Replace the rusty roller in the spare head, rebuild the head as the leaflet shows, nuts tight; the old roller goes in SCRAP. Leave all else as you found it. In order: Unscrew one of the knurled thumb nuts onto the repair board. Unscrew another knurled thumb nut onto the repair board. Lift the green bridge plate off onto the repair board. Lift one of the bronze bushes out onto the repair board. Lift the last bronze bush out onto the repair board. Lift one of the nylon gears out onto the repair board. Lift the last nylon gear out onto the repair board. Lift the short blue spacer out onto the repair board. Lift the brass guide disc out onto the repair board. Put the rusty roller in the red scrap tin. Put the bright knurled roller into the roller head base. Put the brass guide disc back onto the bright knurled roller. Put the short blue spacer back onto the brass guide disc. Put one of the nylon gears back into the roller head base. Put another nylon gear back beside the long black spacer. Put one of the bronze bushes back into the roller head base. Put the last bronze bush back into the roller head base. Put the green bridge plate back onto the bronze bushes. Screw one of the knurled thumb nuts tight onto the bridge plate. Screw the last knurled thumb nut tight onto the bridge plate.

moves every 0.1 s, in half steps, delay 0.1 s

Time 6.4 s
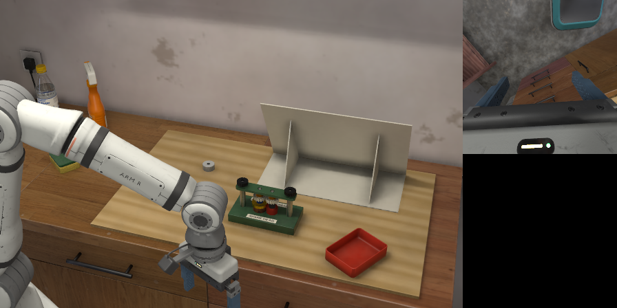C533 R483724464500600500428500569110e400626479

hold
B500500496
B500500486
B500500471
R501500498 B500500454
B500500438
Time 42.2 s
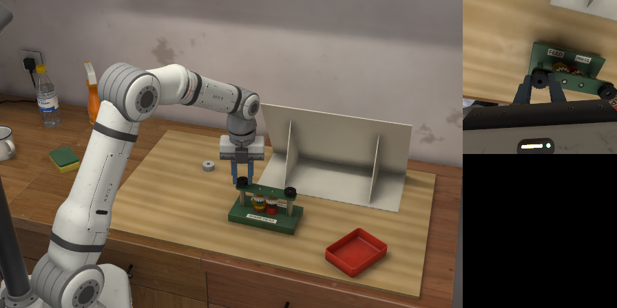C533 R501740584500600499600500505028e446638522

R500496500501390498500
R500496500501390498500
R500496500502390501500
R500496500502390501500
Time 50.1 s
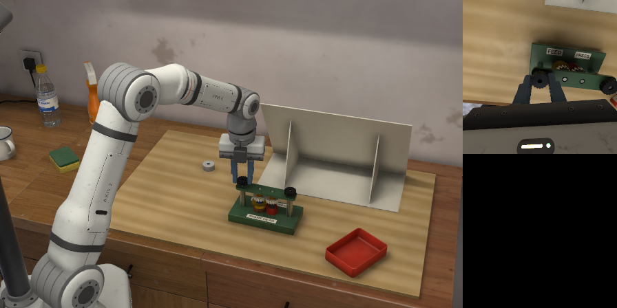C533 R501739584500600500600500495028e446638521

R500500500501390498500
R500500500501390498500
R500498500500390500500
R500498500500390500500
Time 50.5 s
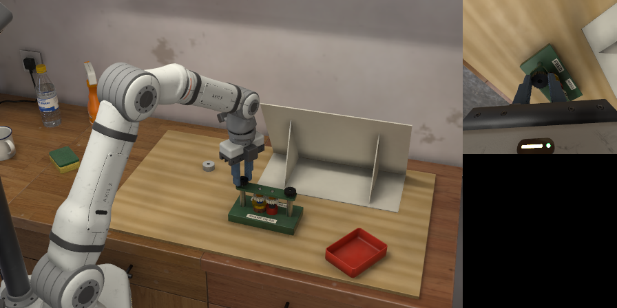C533 R501739584500600500571500570028e446638521

R500498500502390501500
R500498500502390501500
R501498498501390498500
R500500500501388498500
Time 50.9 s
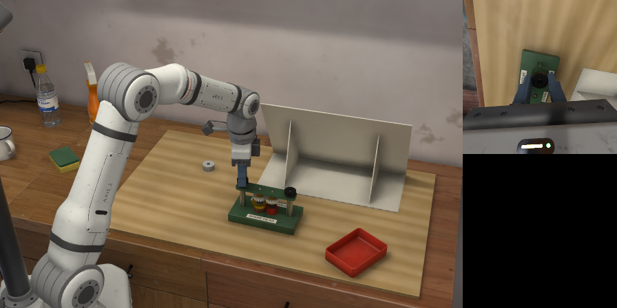C533 R501739584500600500496500600028e446638521

R500498500500388500500
R500498500500390500500
R500498500500390500500
R500500500500390500500
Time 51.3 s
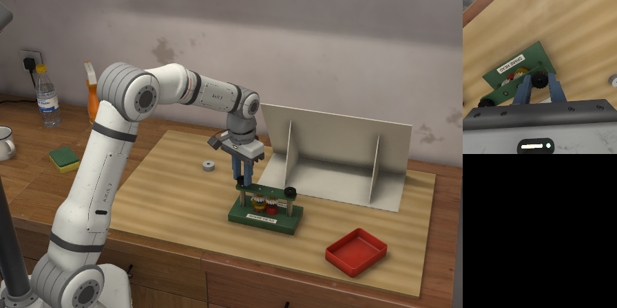C533 R501739584500600500423500564028e446638521

R500500500500390500500
R500498500501390498500
R500498500501388498500
R500498500500388500500
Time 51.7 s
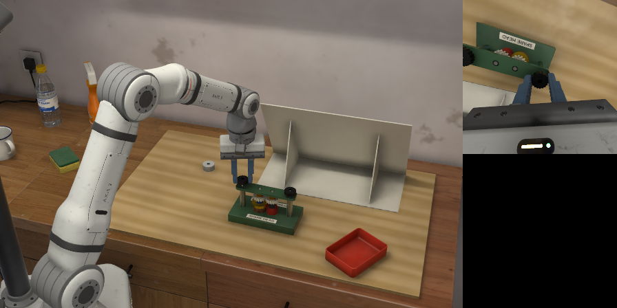C533 R501738584500600500401500486028e446638521

R500500500500390500500
R500498500502390501500
R498498499500390500500
R500498500501390498500
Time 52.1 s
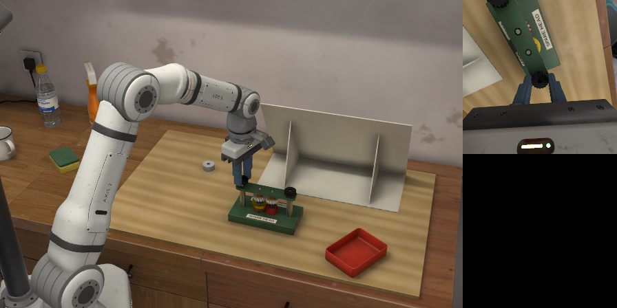C533 R501738584500600500453500411028e446638521

R500498500500388500500
R501498498500390500500
R500500500502400501500
R500500500502414501500
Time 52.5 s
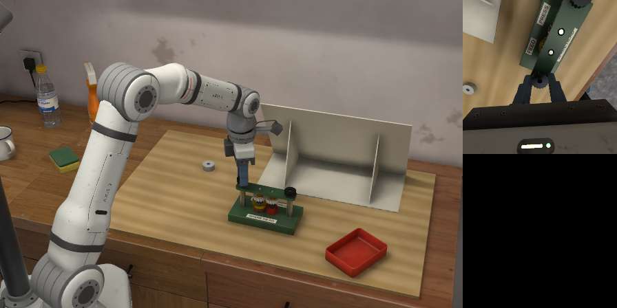C533 R501738584500600500532500405028e446638521

R500498500500448500500
hold
hold
hold
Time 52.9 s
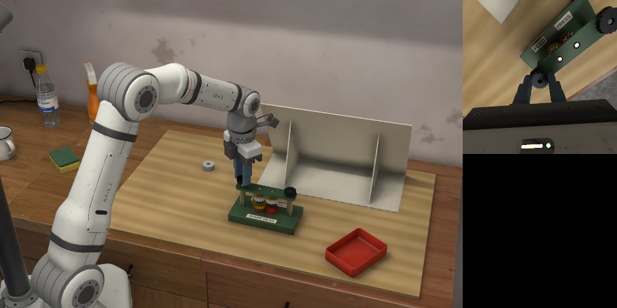C533 R501738584499600500553500415028e446638521

R498488499
R498476499
R498470508501506498500
R496472520500516500500
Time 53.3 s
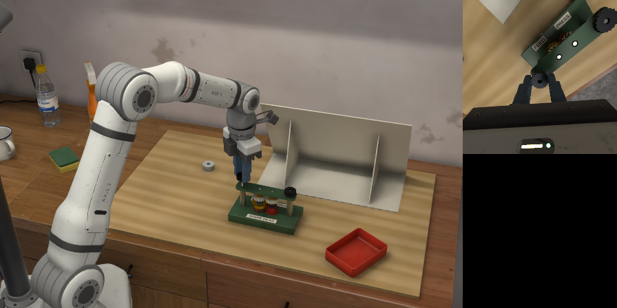C533 R501734584500600500551500414028e445637520

R489480545500538500500
R481490570500560500500
R476500587500574500500
R476510593500580500500
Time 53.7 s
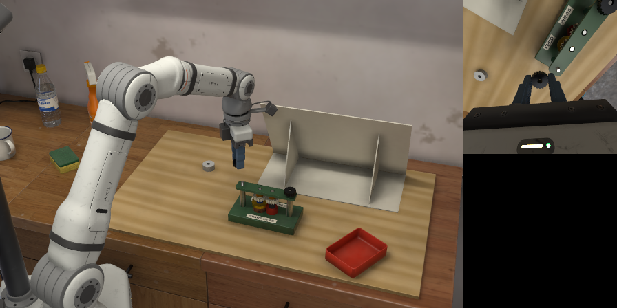C533 R498731595500600500520500402028e445639525

R479528583500574500500
R483548570502560501500
R489568545502540501500
R493582523500522500500
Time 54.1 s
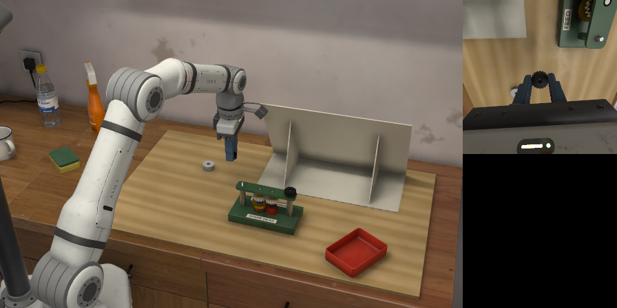C533 R494739612500600500471500404028e446648537

R498588508
R499586502
R501566498
R500542500
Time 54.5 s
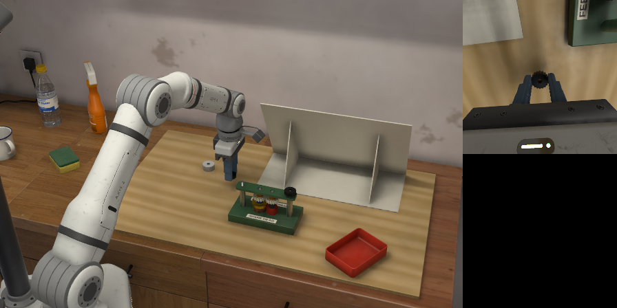C533 R493758614500600500465500406028e449655544

R500526500
R500518500
R501510498
hold
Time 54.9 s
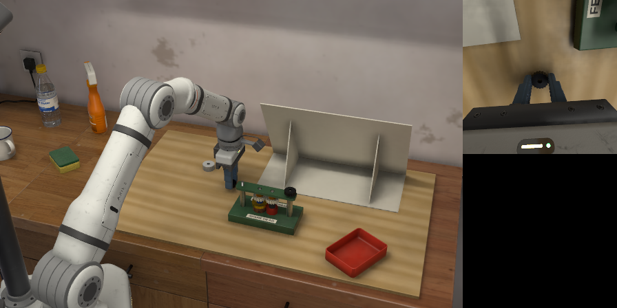C533 R493764614500600500465500406028e451658546

hold
R500500500500502500510
hold
R500500500500500500500
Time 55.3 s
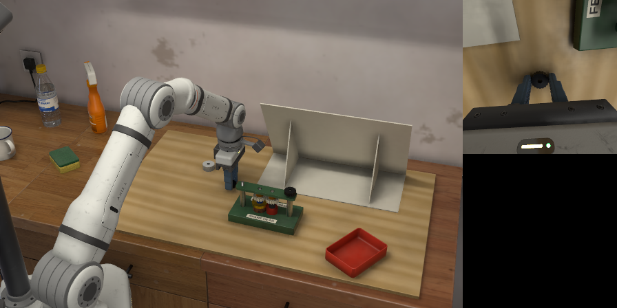C533 R493764614500600500464500407035e451658546

hold
hold
hold
R500484500
R500466500
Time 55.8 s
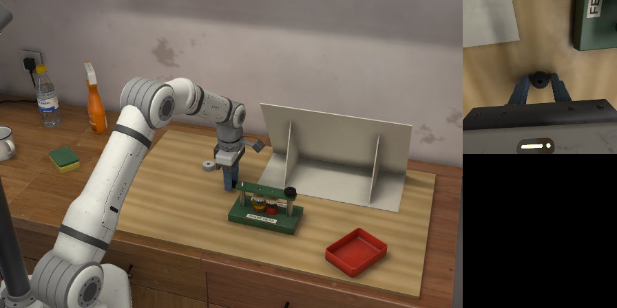C533 R493764614500600500464500407038e451658546

R498438499
R498414499
R499400498500502500500
R500398494500510500500
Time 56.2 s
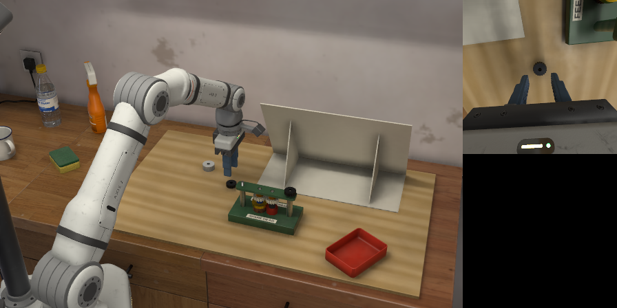C533 R493748614500600500464500407038e448653542

R500416485500528500500
R501440475499548502505
R500468465499566502500
R503486457500580500500
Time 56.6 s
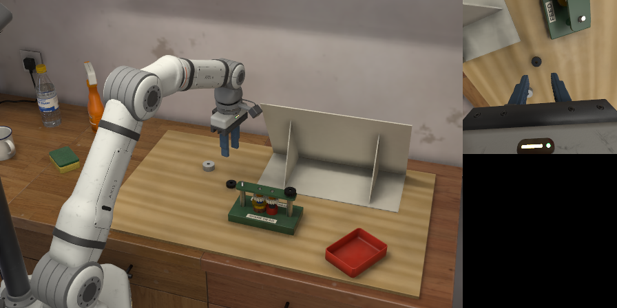C533 R493732610500600500440500420042e445646536

R506496458500588500500
R510500461499592502500
R515502465498594501500
R518500468498592499500
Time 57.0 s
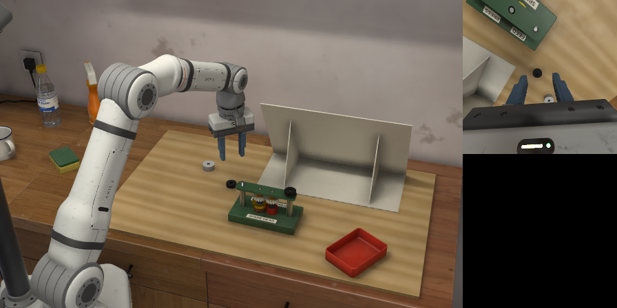C533 R495732601500600501403500474043e444642530

R521498471500592500500
R525498472500594500500
R526500475500594500500
R528500477500592500500
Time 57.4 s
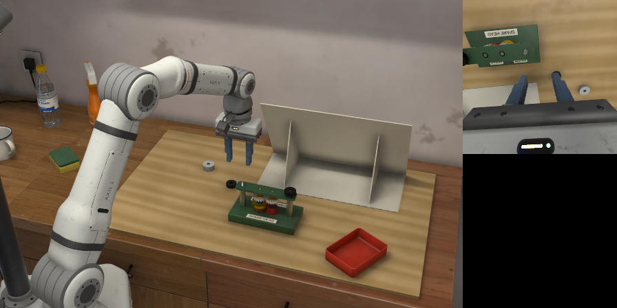C533 R500731595500600500410500543043e445640526

R530500478499592502500
R532500478499594502500
R529500480498594499500
R530500478498592499500
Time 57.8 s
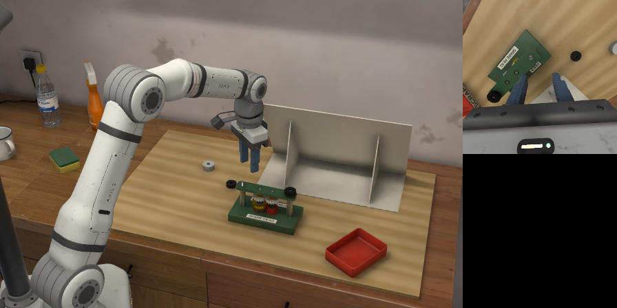C533 R506731590500600500460500592043e448640524

R530500478500592500500
R530500478500592500500
R529500480500592500500
R529498480500594500500
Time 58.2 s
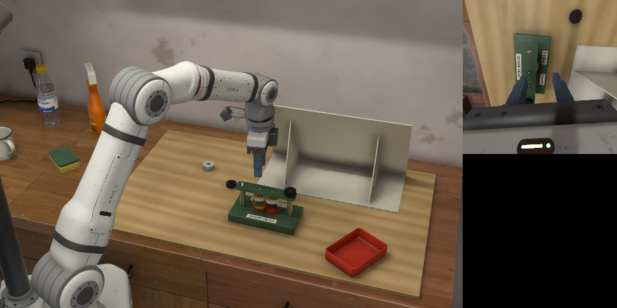C533 R513731585500600500528500596043e451641523

R532498478500594500500
R530500478500592500500
R529500480500592500500
R529500480500594500500
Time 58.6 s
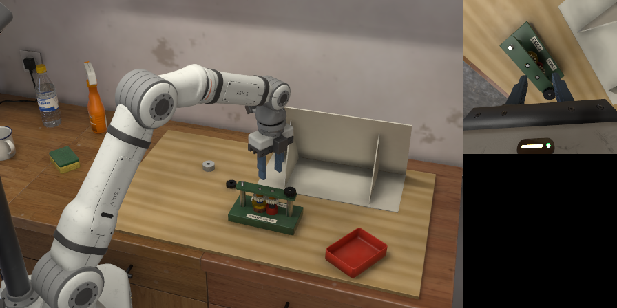C533 R520731580500600500588500547043e455642521

R532500478500594500500
R532500478500592500500
R529500480500590500500
R527500479498588499500
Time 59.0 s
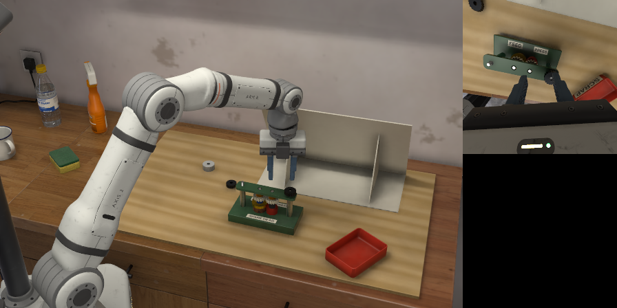C533 R526731576500600500599500487043e457643520

R522504484498572499500
R516508488500552500500
R508512494500528500500
R503514497
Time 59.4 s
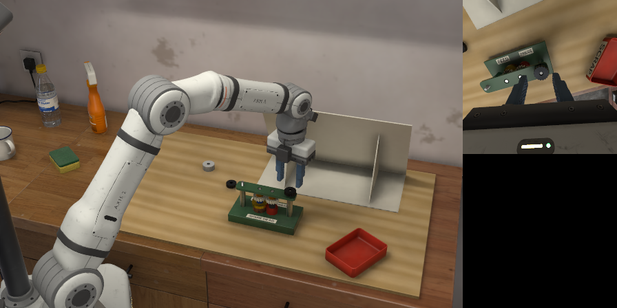C533 R531733572500600500582500442043e460644519

R500510500
hold
hold
R500512500
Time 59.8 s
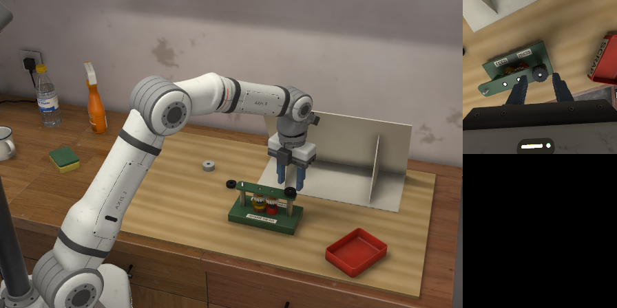C533 R531734572500600500581500441043e461645519

R500526500
R501528498
R501522498
R500512500
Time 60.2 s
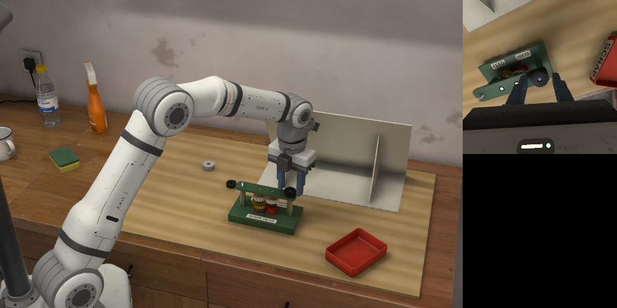C533 R531739572500600500581500442043e462646520

hold
hold
R498498499500500500478
hold
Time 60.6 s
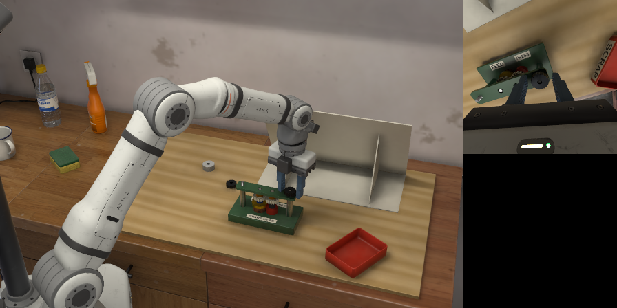C533 R531740572500600500581500442043e462646520

R500500500
hold
hold
hold
hold
R500500500500500500490
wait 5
R500500500500464500500
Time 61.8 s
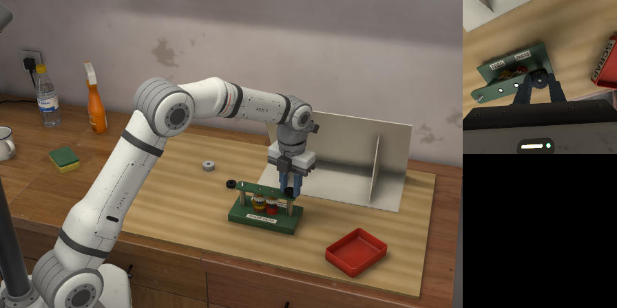C533 R531740572500600500581500442027e462646520

R500500500500426500500
R500500500502404501500
R500500500502394501500
R500500500502390501500
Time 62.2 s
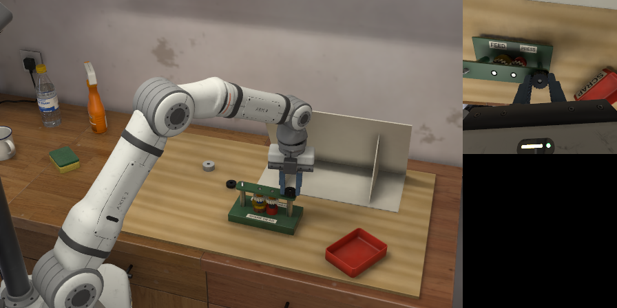C533 R531740572500600500600500494027e462646520

R500500500502390501500
R502500501502390501500
R502500501500388500500
R502500501500388500500
